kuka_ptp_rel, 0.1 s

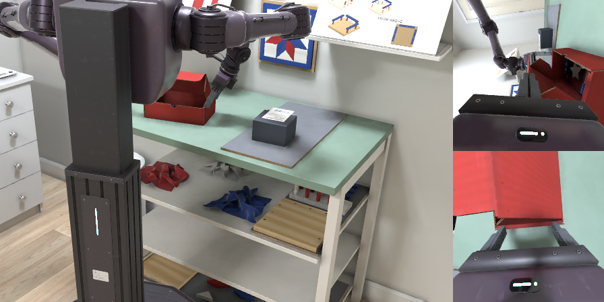R joints 90 43 -107 89 -52 17 52, 526 -119 76, 1 44 -90, 100 -3 0, 95. L joints 72 57 -113 90 22 59 -31, 478 92 167, -3 -100 0, 20 -1 -98, 2. Torso joints 749. Base. Camera -1248 -579 730, 88 20 -42, 24 -97 4

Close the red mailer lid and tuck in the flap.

R: PTP_REL {A1 -0.01, A2 -0.03, A3 -0.01, A4 -0.06, A5 0.00, A6 0.03, A7 -0.02}
L: PTP_REL {A1 0.03, A2 0.00, A3 0.06, A4 -0.08, A5 -0.01, A6 0.07, A7 0.10}
L: GRIP(41.8)
